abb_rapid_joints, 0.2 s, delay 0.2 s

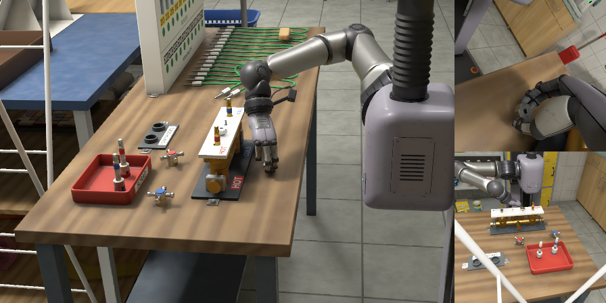R joints 132 79 50 128 -50 -68 -66, 327 -148 813, 0 0 -100, -24 97 1, 19, tips 12 23 104, 20 54 105, 5 55 105, -8 34 52. Torso joints 595. Base. Camera 168 1147 1495, 17 -88 -44, -99 -16 -6
MoveAbsJ [131.5,78.6,50.1,127.7,-49.8,-68.2,-65.6], vmax, fine, tool0;
g_MoveTo 18.9;
Set_thumb [12.4,23.2,104.4];
Set_index [20.0,54.5,104.8];
Set_middle [5.3,54.9,105.2];
Set_ring [-8.3,33.8,51.8];
Set_torso [594.7];
Set_base [0.0,0.0,0.0];

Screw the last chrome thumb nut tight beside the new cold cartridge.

MoveAbsJ [132.2,78.4,50.6,127.6,-49.2,-68.7,-65.1], vmax, fine, tool0;
g_MoveTo 4.1;
Set_thumb [13.6,37.4,100.4];
Set_index [19.1,48.7,103.0];
Set_middle [5.2,48.1,102.5];
Set_ring [-8.3,33.8,48.8];
Set_base [-0.1,-0.1,0.0];
